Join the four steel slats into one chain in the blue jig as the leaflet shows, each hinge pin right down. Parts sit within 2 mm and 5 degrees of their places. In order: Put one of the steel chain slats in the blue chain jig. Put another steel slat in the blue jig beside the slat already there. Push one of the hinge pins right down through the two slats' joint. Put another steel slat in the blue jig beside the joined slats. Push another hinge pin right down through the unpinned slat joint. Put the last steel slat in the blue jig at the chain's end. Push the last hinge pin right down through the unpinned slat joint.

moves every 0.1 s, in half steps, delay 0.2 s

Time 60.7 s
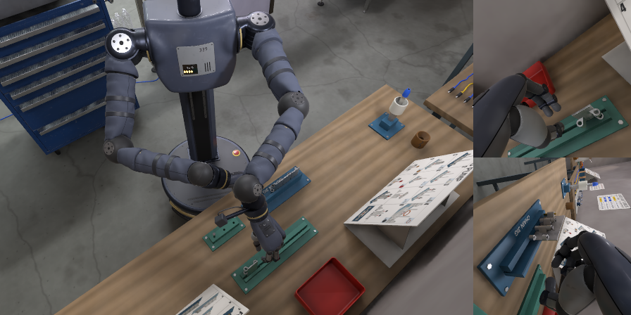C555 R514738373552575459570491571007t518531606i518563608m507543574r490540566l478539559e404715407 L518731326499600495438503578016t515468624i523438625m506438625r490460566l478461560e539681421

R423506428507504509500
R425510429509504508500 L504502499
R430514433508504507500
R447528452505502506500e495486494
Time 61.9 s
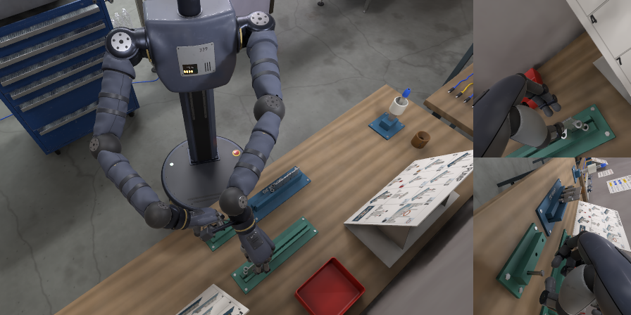C555 R485747347542583464574491567007t518531606i518563608m507543574r490540566l478539559e397710404 L513734320503600495438506578016t515468624i523438625m506438625r490460566l478461560e525681418

R500518500t500504500i500496500 L501522502t500496500i500504500m500505500
R501512502i500495500 L501514502t500496500i500504500m500505500
R501508502t500504500 L500508500t500496500i500504500m500505500
Ri501495500 Lt500496500i500504500m500505500
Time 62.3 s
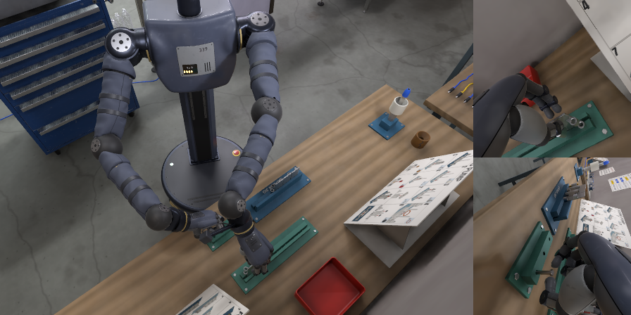C555 R484751347541584464575492566006t518532606i518562608m507543574r490540566l478539559e397711405 L513739321505600495438507578008t515465624i523441625m507442625r490460566l478461560e523684419

Rt500502500i501495500 Lt500496500i500504500m500505500
Ri501495500 Lt500501500i500504500m500501499
Rt500499499i500499499 Lt500498499i500502500m500502499
Rt500500499m500500498r500501498l501500498 L501502502t501490496i499502498m499505497r500500499l501500499
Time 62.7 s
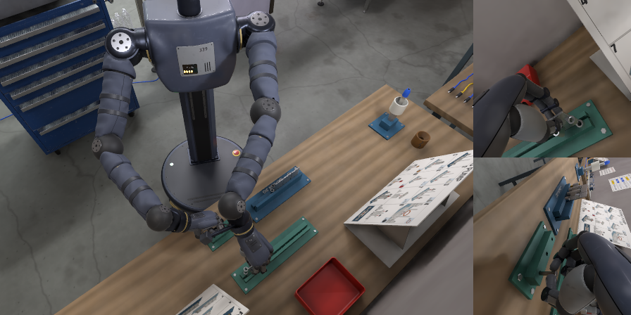C555 R484752347541584464575492566000t518535606i519556608m507543574r490540566l478539559e398712405 L513740321505600495438507578001t515462625i524446625m507447626r490460566l478461560e522684419

Rm500500497r500500497 Lt502481493i498505497m499509496r500500497l501500497
Rt500503499i500498499m500500497l501500497 Lt502477491i498508496m499511494
Rm500500497r500500497 Lt502479492r500500497l501500497
Rl500501498 Lr500500497l501500497
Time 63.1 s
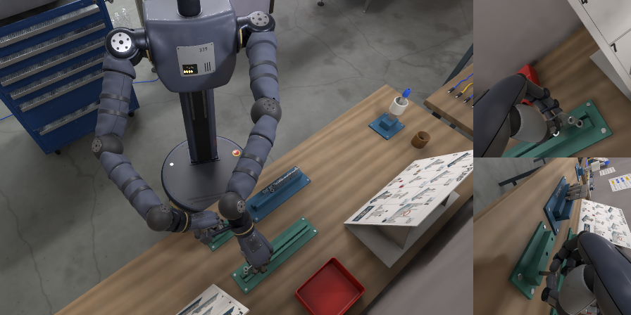C555 R484752347541584464575492566000t518535606i519555607m507544572r490540564l479539558e398712405 L513741321505600495438507578000t515461624i523447625m506447626r490460565l479461559e523684419

Rt500501500i500498500m500500498r500501498
Lr500500497l500500498
Rr500501499 L501500502r500500497l500500498
Rt500501500i500498499
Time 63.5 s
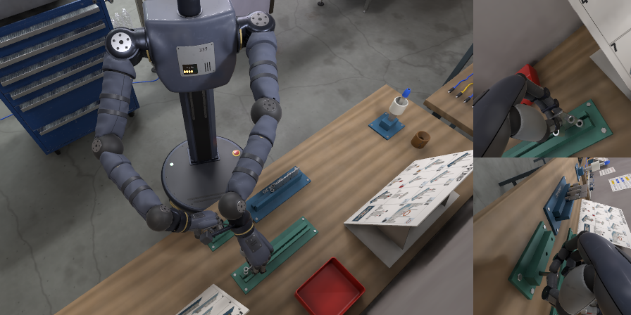C555 R484752347541584464575492566000t518537605i519554607m507544569r490540561l479540555e398712405 L513741321505600495438507578000t516460624i524447625m508447625r490460561l479461555e523684419

Rt500502500 Lr500499498l500499498
L500500500
Ri501497499 L500486500
R498498501 L500462500m497512494r499499499l500499499
